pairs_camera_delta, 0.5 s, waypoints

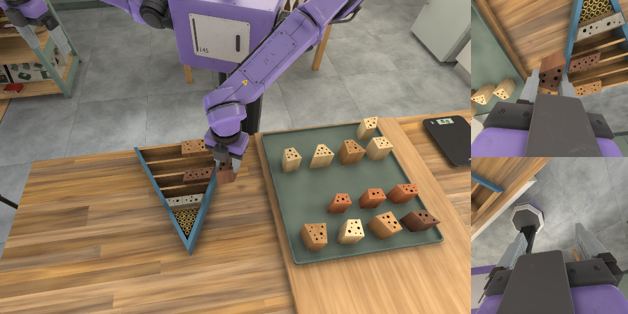R -522 -313 739, 0 56 83, -96 -24 17, 94. L -19 18 705, 1 56 83, -93 -30 22, 38. Base. Camera 787, 0 -56 -83

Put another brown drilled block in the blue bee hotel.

R: position x=+0 y=+0 z=+0 | L: position x=-120 y=-11 z=+14 rotation rx=+0.0 ry=+28.0 rz=+42.5 grip=-10
